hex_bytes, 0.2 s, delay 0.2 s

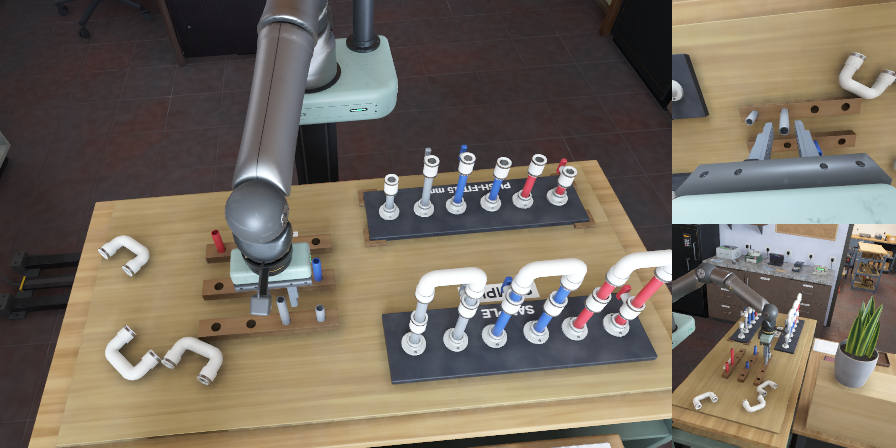R -112 695 376, 0 100 0, -100 0 -8, 30. Base. Camera 803, -3 80 60, 100 4 0

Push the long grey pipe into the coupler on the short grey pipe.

8097FD80A800800800B9D800800800
